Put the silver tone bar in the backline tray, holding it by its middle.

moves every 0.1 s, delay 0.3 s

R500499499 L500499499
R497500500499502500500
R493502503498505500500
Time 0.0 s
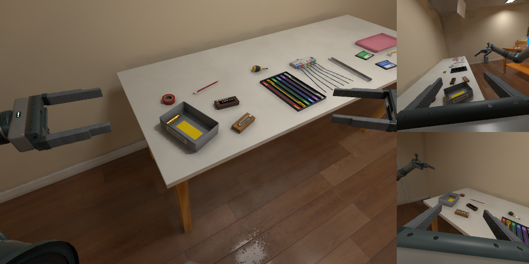C548 R603597363414525544546502589128e636617261 L444581342589512543544501410128e360619246

R487505506496510499500
R481507509494515498500
R476509512492519498500
R473509513491522498500
R471510514490523499500
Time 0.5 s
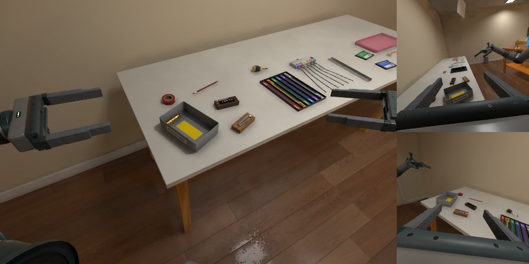C548 R600598365417526549552504585128e635618259 L444581342589512543544501410128e360619246

R470510514490523499497e490513495
R469510514490524499500e487513502
R469509514491524498488e483513509
R469509514491524498500e478512516
R469509514491524498489e472513524
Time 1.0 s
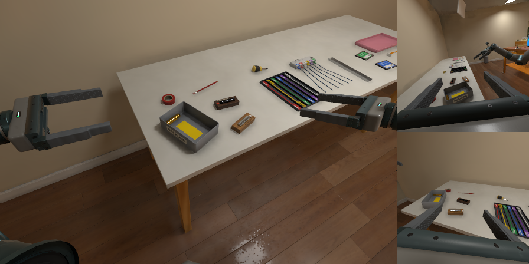C548 R589603371435537567575513565125e634623254 L444581342589512543544501410128e360619246

R470509514490524498500
R470509514490525498489
R471509514490525498500
R471510513490525498490
R471511513490525498500
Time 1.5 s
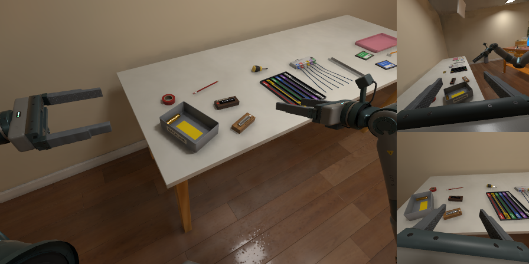C548 R577607377461549578592517535093e625628261 L444581342589512543544501410128e360619246

R471512512490524498489
R471512512490524498500e460491543
R472512511490523498500e487471545
R474513511490523498490e507452549
R476516511490523498500e509444551
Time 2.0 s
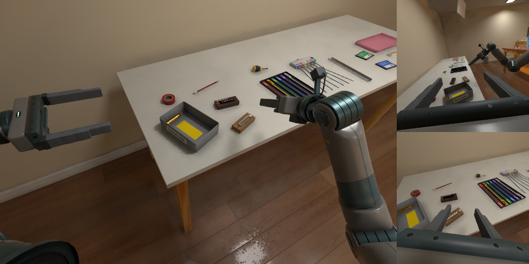C548 R565613383489560579598518501072e607631277 L444581342589512543544501410128e360619246

R479519512490524498489e496447550
R480522512490524498500e480456546
R481524511490524498500e469464542
R484526511490524498500e465468538
R489527509490523498500e466470533
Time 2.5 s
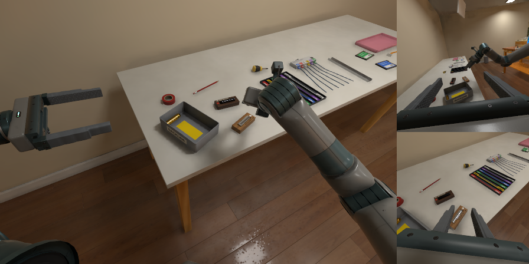C548 R555619388515571569594513467051e604616295 L444581342589512543544501410128e360619246

R494527508490522499500e469474527
R499524506492519499500e474478521
R501519504494515499500e480483515
R503513502496510499500e487488510
hold
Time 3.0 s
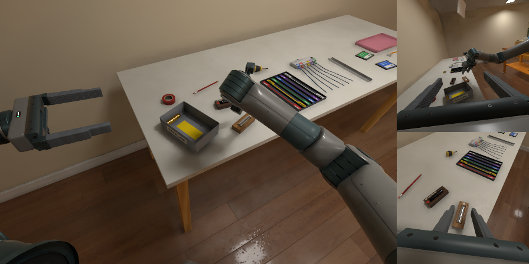C548 R550630392536578550578504438051e592603310 L445581342589512543544501410128e360619246

hold
hold
hold
R500499499
hold
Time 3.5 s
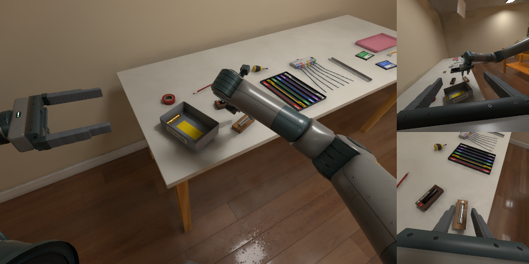C548 R550635393542580542571500429051e587598314 L445581342589512543544501410128e360619246

hold
R501498499
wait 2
R504504502500500501492e503495502
R506510506500500501484e506491503
R507517506e508489503
R505521504500500501480e507489503
R503519502e505491503
R502515500e504493502
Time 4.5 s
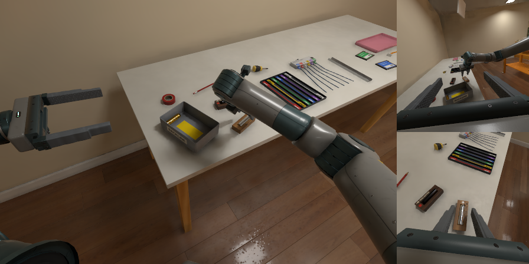C548 R551636395542580542571500430051e588597314 L445581342589512543544501410128e360619246

R501511499e501494503
R501507499e501493503
R501504499
hold
R501500499500500500500
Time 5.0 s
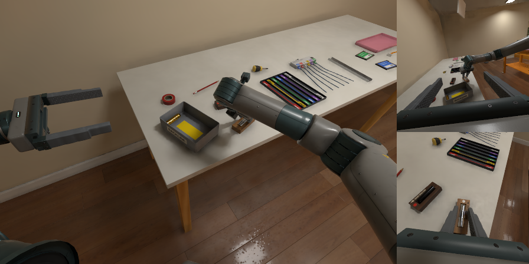C548 R552643396542581542571500429031e591594315 L445581342589512543544501410128e360619246

R501499499500500500469
hold
hold
hold
hold
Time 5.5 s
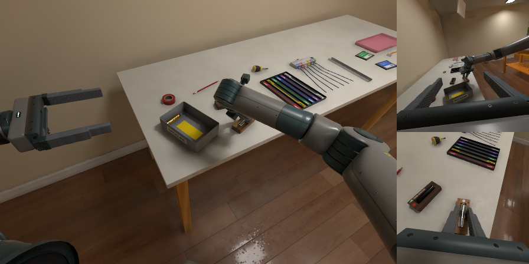C548 R552644396542581542571500429018e591593315 L445581342589512543544501410128e360619246

hold
R500492499e500490504
R500484499e504479507
R497473499500497500500e507464511
R491464498500493500500e509453513
R478459495500488500500e505452513
R463458492500484500500e498458512
R447464489500481500500
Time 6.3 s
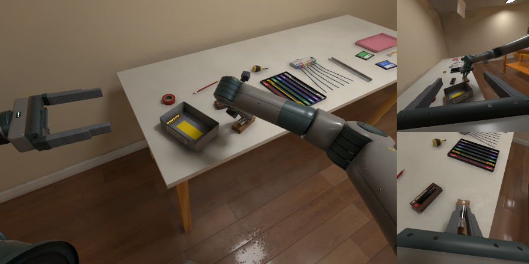C548 R551641396541580543571500430018e592588317 L445581342589512543544501410128e360619245

R436471488500479500500
R429480487500477500500
R427487487500477500500
R425493486500476500500
R425499486500477500500
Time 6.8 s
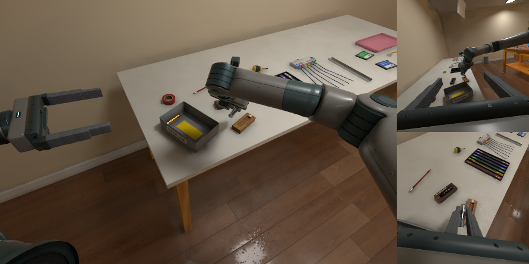C548 R536627393532580550585500447018e591573322 L445581342589512543544501410128e360619245

R430503486500478500500
R437507487500481501500
R451509490500484501500
R464509492501488501500
R479506495
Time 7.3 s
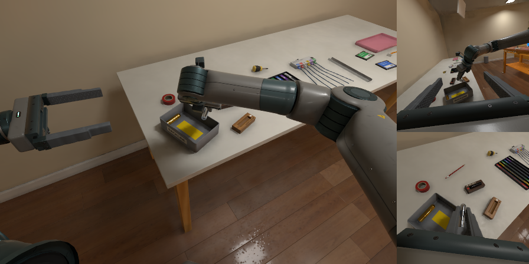C548 R507624389515580558597499475018e578571325 L445581342589512543544501410128e360619246

hold
R497500498500498500500
hold
hold
hold
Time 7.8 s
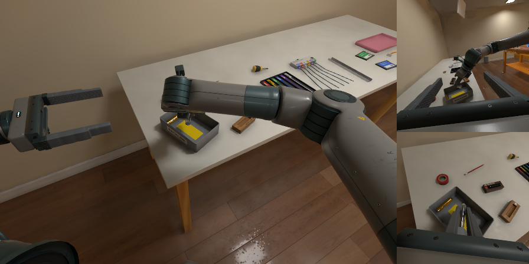C548 R493628386506580560600500491018e572574325 L445581342589512543544501410128e360619246

R501509501
R501520503
R501532504
R501538503
R501536501e495518496
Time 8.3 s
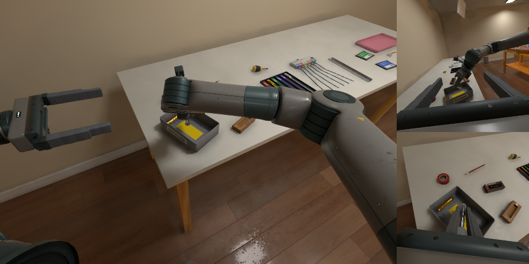C548 R493629387505580559600500492018e572574325 L445581342589512543544501410128e360619246

R500531499
R500522499
R501514498
R501508498
hold
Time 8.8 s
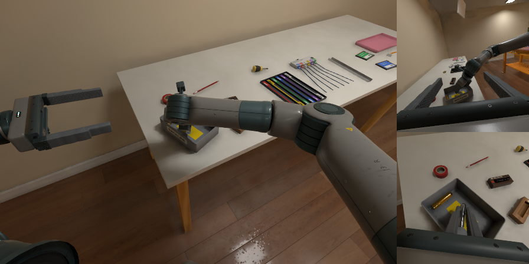C548 R493643388505580560600500492018e571581324 L445581342589512543544501410128e360619246

hold
hold
R501499499500501500517
hold
R500499499
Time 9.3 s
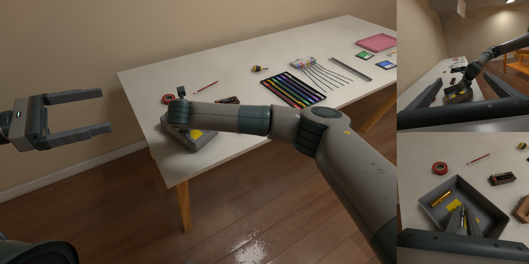C548 R493646388505580560600500492018e571583323 L445581342589512543544501410128e360619246

hold
R500498499
R501490499
R501480498
R501465496
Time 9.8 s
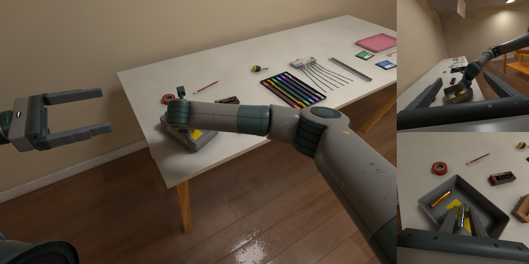C548 R493646388506580559600500491035e570583323 L445581342589512543544501410128e360619246

R500453492500500500513
R499442486
R499437480500500500511
R499440475
R499447473500500500505
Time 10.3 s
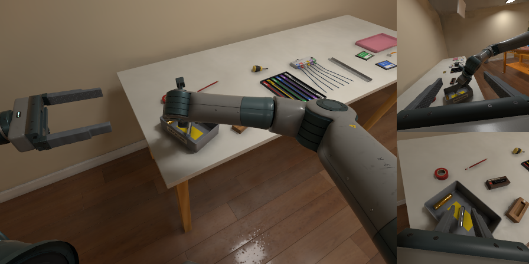C548 R493635387505580560600500491048e571579324 L445581342589512543544501410128e360619246

R499458476
R500469480
R500481486
hold
hold
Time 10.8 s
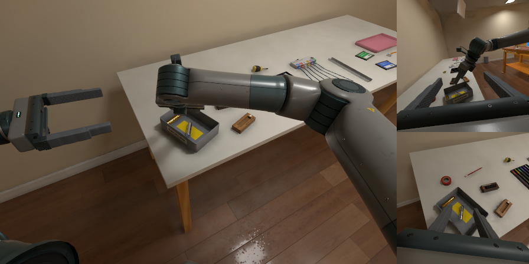C548 R492614378505580560600500491065e573568327 L445581342589512543544501410128e360619246

hold
hold
hold
hold
hold
